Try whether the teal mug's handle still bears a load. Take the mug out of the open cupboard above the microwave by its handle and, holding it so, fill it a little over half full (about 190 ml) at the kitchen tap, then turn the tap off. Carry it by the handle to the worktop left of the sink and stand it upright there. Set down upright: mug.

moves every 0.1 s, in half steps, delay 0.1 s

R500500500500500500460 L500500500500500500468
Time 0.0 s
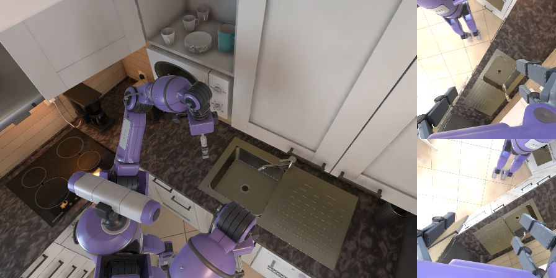C554 R511701296500600500482500598128e458676242 L488701392500600500482500598128e425680431

R510508513504502501460e514508500 L505504507499502494500
R524522533510504501460e532516504 L514510514496508485500
R539534554518508502500 L523516523491512479500
R549544569522510503500 L528520532490514472500e479546552
R554546578524510503460 L526516534488514466500e474556559
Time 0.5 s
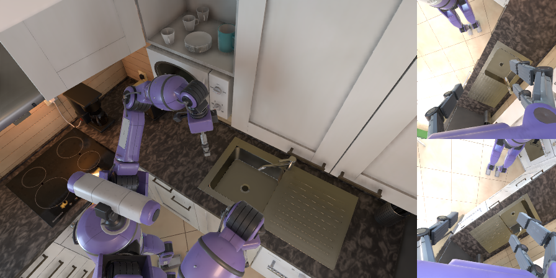C554 R517706305499600509487491599112e463678243 L492704396512599495489506599099e423684436

R554546580526510503460 L523518535489512464500e470560559
R552546580528510504460 L520514535491510464500e460562555
R552548578528510502460 L516514534493508465500e451558548
R554548578526512501460 L511512536493506465500
R554548578526512503460 L505508535493502463500
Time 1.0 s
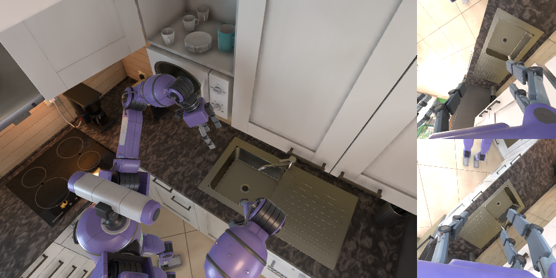C554 R534721328498594534498466594068e476684251 L498708407546587483504517598096e410703453

R554550580528512504460 L499506538495498463500
R554548582528512502475e539528523 L495500538497494463500
R552546580528514502500e535526523 L491492535501490464500
R552548578528514502500e535530523 L487486535503486464500
R552550578528514502500e539538523 L488480533502482468500e452546510
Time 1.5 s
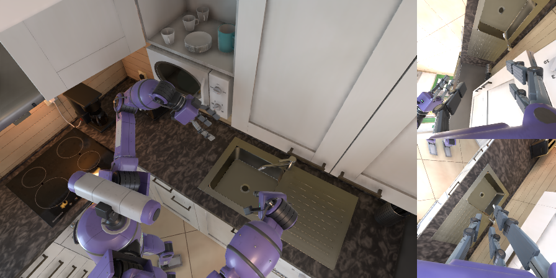C554 R547733348499584554509446584024e485691256 L497708416572567485504517599096e396716459

R552552580526514503500 L488474533502478470500
R552544582528514502500 L490464531504476472500
R552554580528514502500 L492464529505472476500
R550548581530516502500 L496454528505470476500
R550548581530516502500 L502448529505468478500
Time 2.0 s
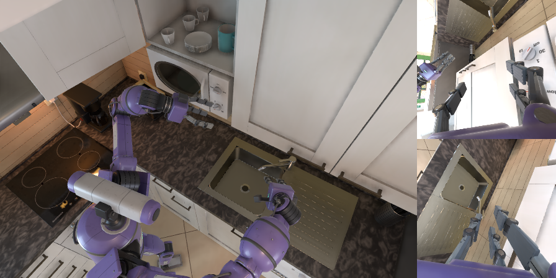C554 R561747370505568573520428566024e497703264 L493699425589545506486514598096e388724461

R548550581528516502500e535556539 L508444533502468482500
R547548583528518502500 L511440536502466484500
R545546585530518502500 L513434536502464484500
R545546585530520502500 L518430535500464486500
R545544587528522502500 L520426535498464488500
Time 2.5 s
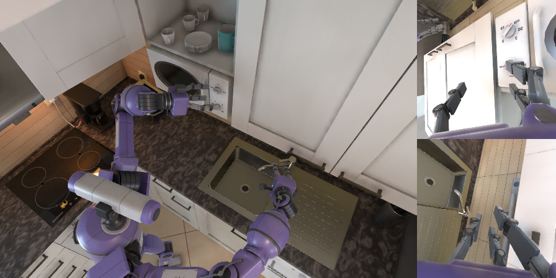C554 R574760393516547587531414541024e507720275 L496682434588530536458517589096e394717460

R542538590530522502500 L520424533495462489500
R537534588528522502500 L518422531495462489500e557436467
R533528581526522501500 L517420526495464491500
R527518572522520501500 L509422519493466491500
R520516561518518500500 L508430513493470491500
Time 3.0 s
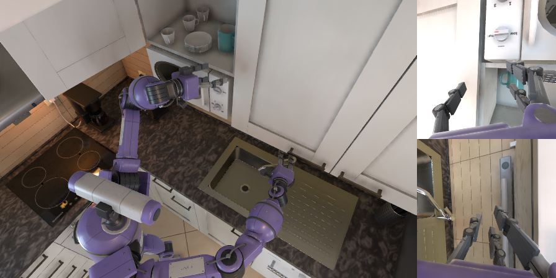C554 R584769415532526591539409512024e511742292 L501661442574526562432526569096e410700452

R515510551516516500500 L505438511495474493500
R511508542512514500500 L503448508495478495500
R506504527508510499500 L501466506497484496500
R502502512
hold
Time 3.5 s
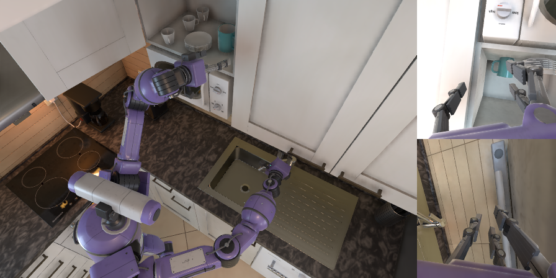C554 R588772426543516589540408497024e509753305 L502647445561526575422533552096e420689441

L500500500
L500500500500500500460
L502500500489496488460
L502500500474490468460
L502500500459482448500
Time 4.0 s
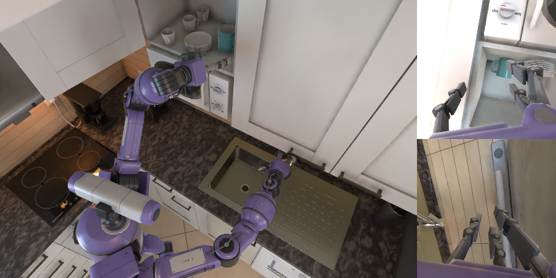C554 R587772426543516589540408497024e509753305 L502647445561526575423542548096e421689441

L500502500447476432500
L500500500440474423460e504504503
L500500500436474421460
L498498500434472419471
R500500500 L500502500432472418500
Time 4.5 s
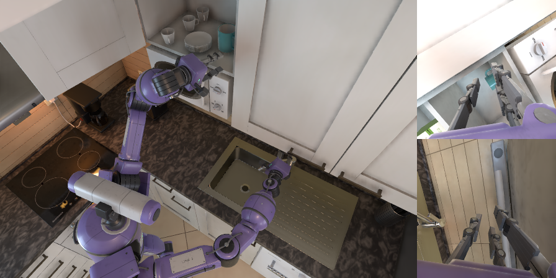C554 R587772426543516589540408497024e509753306 L502647445561526575467594495026e423690442

L502500500432472418500
L502500500434472419500
L500500500439474425500
L498500500446478434500
L500498512456482452500
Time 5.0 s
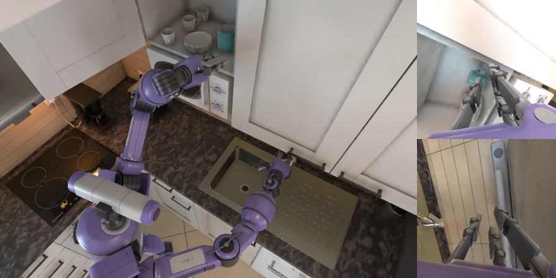C554 R588772426543516589540408497024e509753306 L502647445562526574547564439022e427693443

L506496531463488473500e504498497
L513492550466492483500e501494494
L518492563468494486500
L521494567470496486500
L523496568470496486500
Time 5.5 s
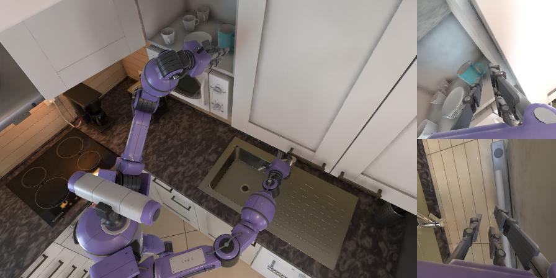C554 R587772426543516589540408497024e509753306 L505646456561537570561533428022e429692442

L528500564470494486500
L532504563470494486500
L531504555473496488500
L524506544479496489500
L515504526489498492500
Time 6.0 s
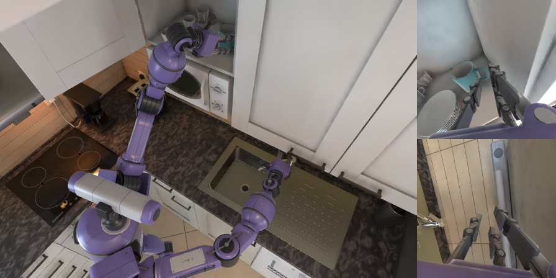C554 R588772426543516589540408497024e509753306 L514647474563550559567502426022e435690437

hold
L500498500500500498500
hold
L502500500
L510512503
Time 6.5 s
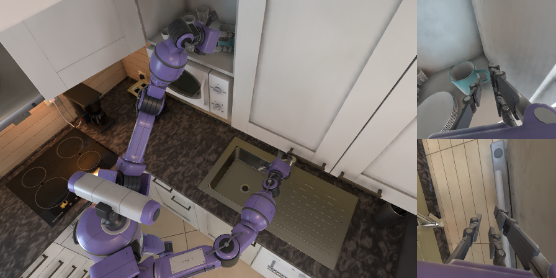C554 R588772426543516589540408497024e509753306 L514647475564549559567500426022e435690437

L519532507500502502500
L528540516
L533536525
L533526527
L527520524
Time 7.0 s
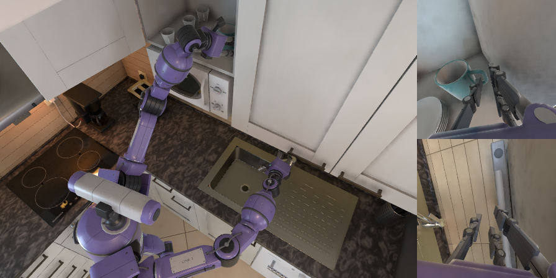C554 R588772427543516589540408497024e509753306 L522655480564550558567500426022e437695440

L522516519
L518514517
L513510512
hold
hold
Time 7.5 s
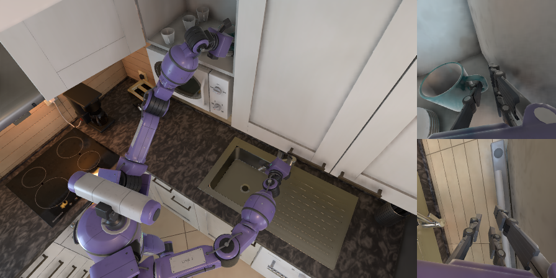C554 R588772426543516589540408497024e509753306 L526658484564550558567500426022e439696440

hold
hold
L500500500500500500479
hold
hold
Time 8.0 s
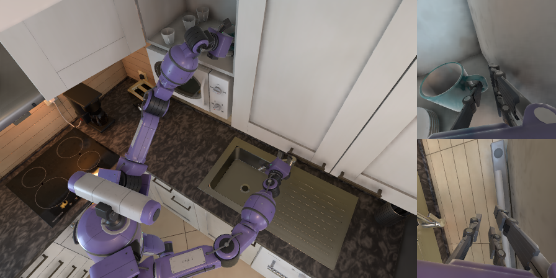C554 R588772426543516589540408497024e509753306 L526658484564550558567500426022e438697441

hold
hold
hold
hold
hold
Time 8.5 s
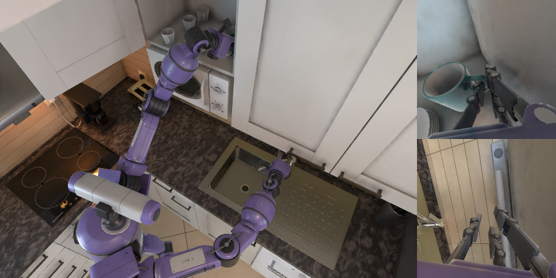C554 R588772426543516589540408497024e509753306 L526658484564550558567500426009e438697441

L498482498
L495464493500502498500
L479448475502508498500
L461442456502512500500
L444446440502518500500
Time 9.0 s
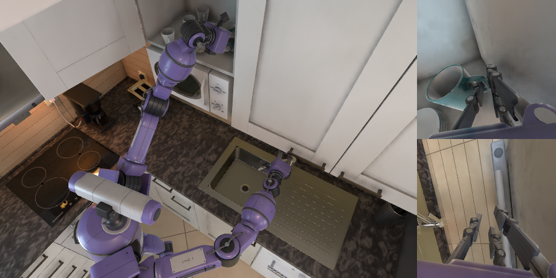C554 R588772427543516589540408497024e509753306 L523650481567550555564499423014e439692437

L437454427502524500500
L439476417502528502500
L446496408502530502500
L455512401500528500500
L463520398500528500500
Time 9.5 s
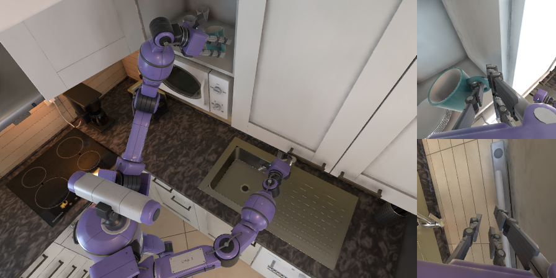C554 R587772426543516589540408497024e509753306 L507643459578549538544500410014e430691440

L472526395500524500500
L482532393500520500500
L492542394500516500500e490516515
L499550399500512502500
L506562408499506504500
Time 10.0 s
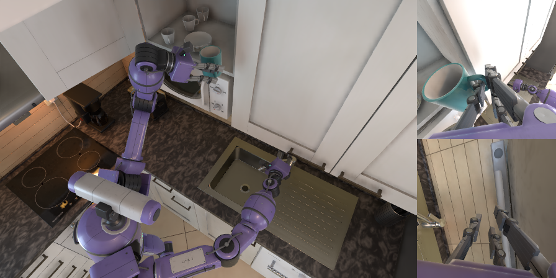C554 R587772426543516589540408497024e509753305 L501653428585547523526500403009e425698447

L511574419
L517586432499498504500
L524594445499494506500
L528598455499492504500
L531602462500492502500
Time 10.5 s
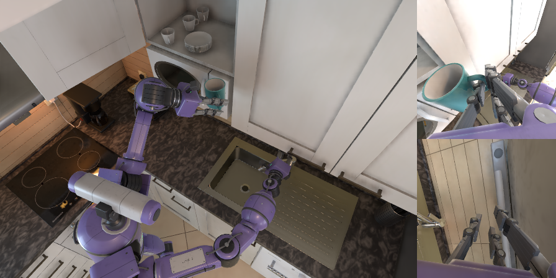C554 R587772426543516589540408497024e509753305 L506674411583549525529500404009e427702449

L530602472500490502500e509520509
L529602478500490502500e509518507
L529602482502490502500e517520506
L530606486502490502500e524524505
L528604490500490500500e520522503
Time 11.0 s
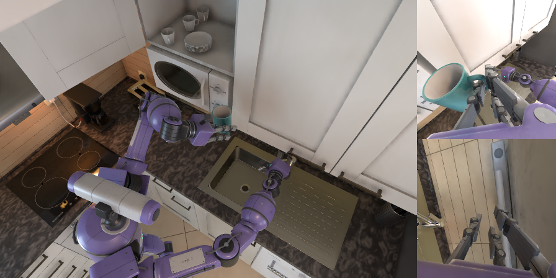C554 R587772426543516589540408497024e509753306 L514702404580550533538500408008e431708451

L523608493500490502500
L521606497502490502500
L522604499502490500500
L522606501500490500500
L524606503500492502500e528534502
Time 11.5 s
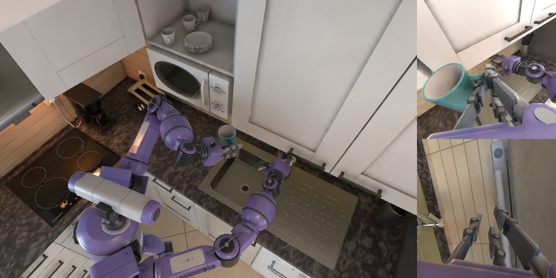C554 R587772426543516589540408497024e509753305 L521735403576549542548500412009e440718453

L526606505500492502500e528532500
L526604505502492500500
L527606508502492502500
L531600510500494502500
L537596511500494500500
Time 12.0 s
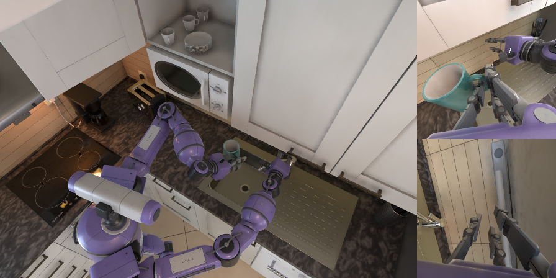C554 R588772426543516589540408497024e509753305 L530764405573550547554500416008e449730452

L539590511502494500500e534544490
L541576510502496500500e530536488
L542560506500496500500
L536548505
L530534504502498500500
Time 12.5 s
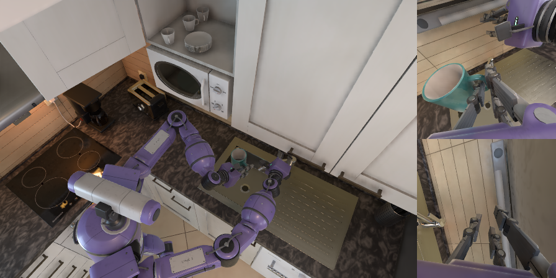C554 R588772426543516589540408497024e509753306 L540783407571550550558500418008e455740450

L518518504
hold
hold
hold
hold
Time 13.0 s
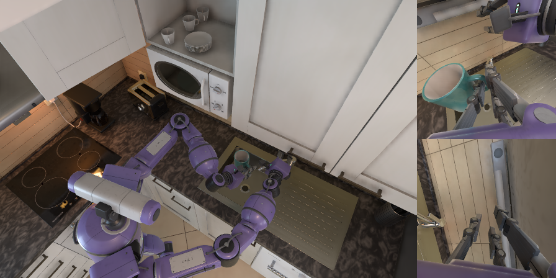C554 R587772426543516589540408497024e509753306 L543787408570550551558500419009e458743449

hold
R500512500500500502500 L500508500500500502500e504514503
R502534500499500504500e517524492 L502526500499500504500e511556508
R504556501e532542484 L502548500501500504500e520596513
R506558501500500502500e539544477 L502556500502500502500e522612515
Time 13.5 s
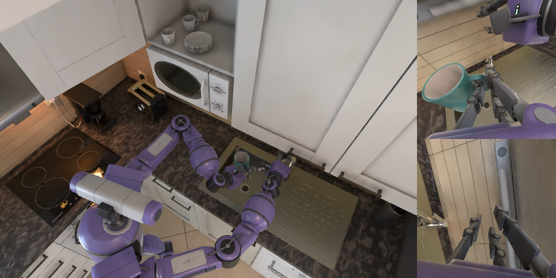C554 R588778426542517589542409498024e510756305 L543792408569552550558501419009e459748449

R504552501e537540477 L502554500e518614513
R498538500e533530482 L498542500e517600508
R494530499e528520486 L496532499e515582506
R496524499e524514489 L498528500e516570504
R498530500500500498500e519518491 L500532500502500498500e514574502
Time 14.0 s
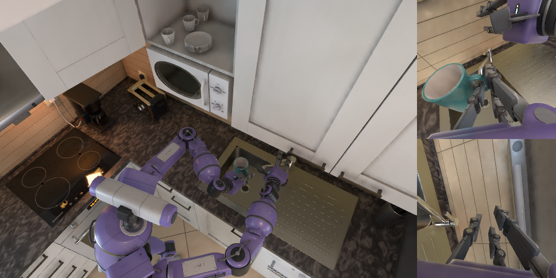C554 R588791427542517589542409497024e520766300 L543805408569552550558501419009e464777452

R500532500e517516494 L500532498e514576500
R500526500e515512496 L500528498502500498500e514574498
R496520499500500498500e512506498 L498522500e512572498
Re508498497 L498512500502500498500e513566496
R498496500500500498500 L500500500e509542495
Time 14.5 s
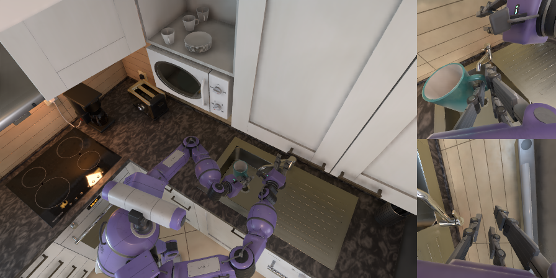C554 R588799426543516589541409497024e525770298 L543814408570551550558501418009e467801452

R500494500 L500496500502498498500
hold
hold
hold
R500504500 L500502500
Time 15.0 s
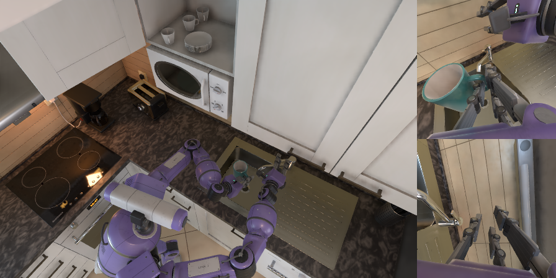C554 R588798426543516589540408497024e525769298 L543813408570550551558501419009e468803452

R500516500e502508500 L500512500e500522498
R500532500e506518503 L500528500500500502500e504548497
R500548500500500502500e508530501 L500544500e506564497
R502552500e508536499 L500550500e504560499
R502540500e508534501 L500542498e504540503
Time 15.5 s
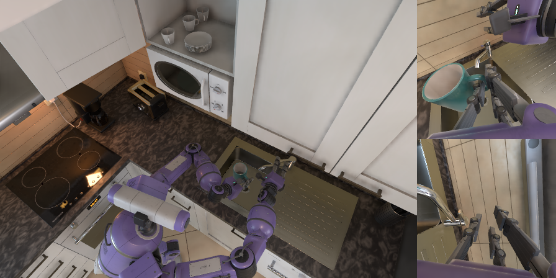C554 R588806426543516589541409497024e526773298 L543821408570551550558501419009e469812451

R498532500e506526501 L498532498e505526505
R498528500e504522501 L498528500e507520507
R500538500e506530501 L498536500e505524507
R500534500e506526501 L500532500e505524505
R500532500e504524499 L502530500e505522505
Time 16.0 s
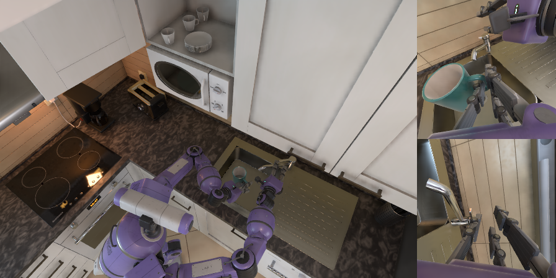C554 R588816427543516589541409497024e527781298 L543831408570551551558501419009e470820452

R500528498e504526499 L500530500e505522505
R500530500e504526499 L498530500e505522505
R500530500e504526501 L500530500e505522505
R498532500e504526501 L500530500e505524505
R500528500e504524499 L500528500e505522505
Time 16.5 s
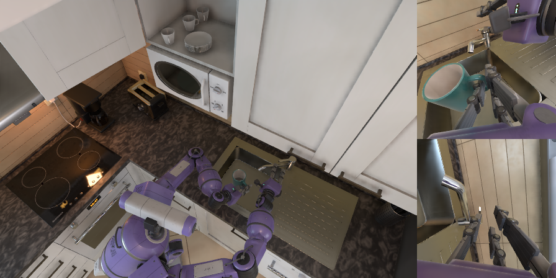C554 R588826426543516589541409497024e529790298 L543841408570551551558501419009e471828453

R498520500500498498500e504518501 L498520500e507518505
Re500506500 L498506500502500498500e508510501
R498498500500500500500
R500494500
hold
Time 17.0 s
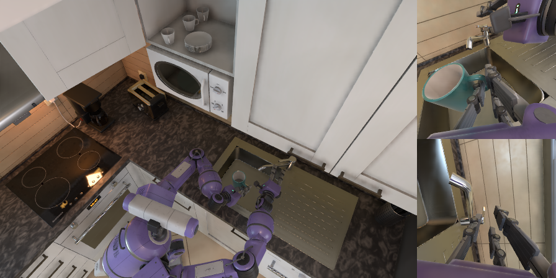C554 R587827426543516589540408497024e529791298 L543843408570550551558500419009e472831454

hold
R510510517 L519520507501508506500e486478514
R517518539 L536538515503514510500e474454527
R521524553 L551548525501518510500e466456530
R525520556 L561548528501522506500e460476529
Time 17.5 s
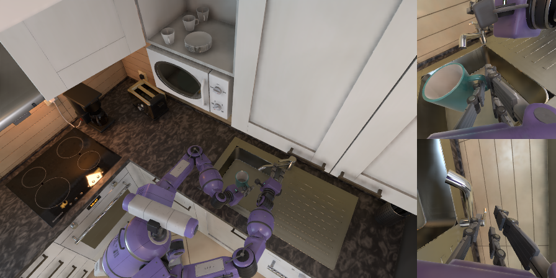C554 R590830432542516589540409497024e529795302 L548848410571552547553504415009e470826456

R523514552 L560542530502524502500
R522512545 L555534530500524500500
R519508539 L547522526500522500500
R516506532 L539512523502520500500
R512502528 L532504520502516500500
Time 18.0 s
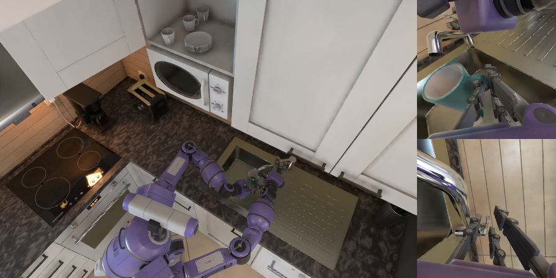C554 R596833445542516589540409498024e526812317 L564858417578554531534504406009e461823462

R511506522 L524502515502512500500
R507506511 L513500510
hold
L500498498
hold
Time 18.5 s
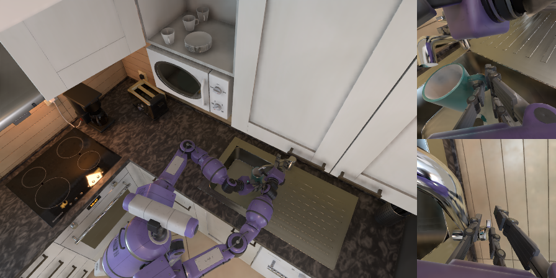C554 R598834449542516589540408497024e523819325 L568859420580554525527505404009e458821463

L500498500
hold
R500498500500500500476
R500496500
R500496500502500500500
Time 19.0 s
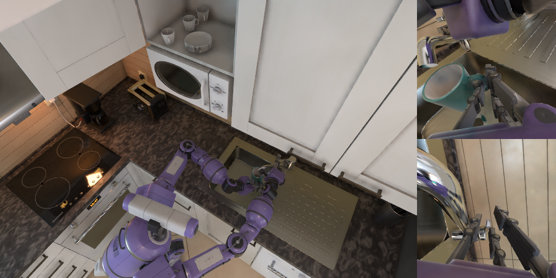C554 R598834449543516589540408497024e523819325 L568858420580554525527505404009e458821463

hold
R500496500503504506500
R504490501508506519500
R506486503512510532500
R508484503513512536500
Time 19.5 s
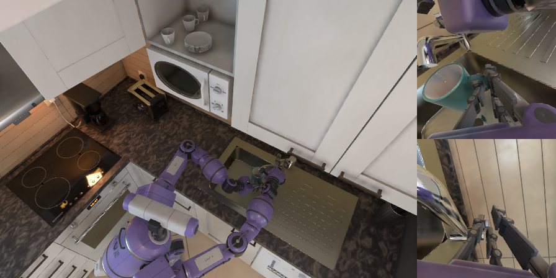C554 R599832449544515589546412492013e523818325 L568859420580554525527505404009e458821463

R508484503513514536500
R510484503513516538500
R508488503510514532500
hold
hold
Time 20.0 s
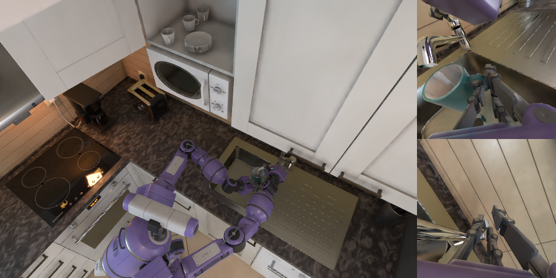C554 R601828449549517586564426479015e521809329 L568859420580554525527505404009e458821463

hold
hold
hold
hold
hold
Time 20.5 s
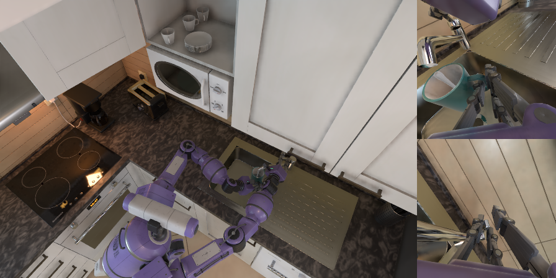C554 R601828450549517586564427478015e521809329 L568859420580554525527505404009e458821463

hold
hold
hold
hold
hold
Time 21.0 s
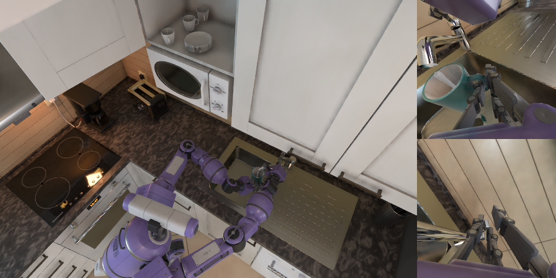C554 R602828450549517585564427478015e521808330 L568859420580554525527505404009e458821463

hold
hold
hold
hold
hold
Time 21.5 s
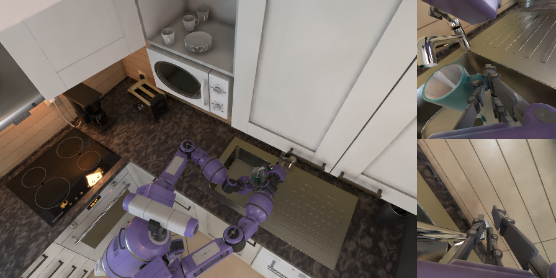C554 R602828450549517585564427478015e521808330 L568859420580554525527505404009e458821463

hold
hold
hold
hold
hold
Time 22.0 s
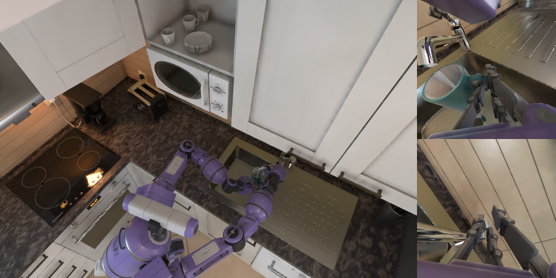C554 R602827450550518585565427478015e520808330 L568859420580554525527505404009e458821463

hold
hold
hold
hold
hold
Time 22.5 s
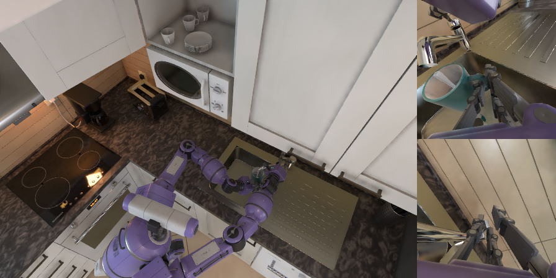C554 R602827450550518585565427478015e520808330 L568859420580554525527505404009e458821463

hold
hold
hold
hold
hold
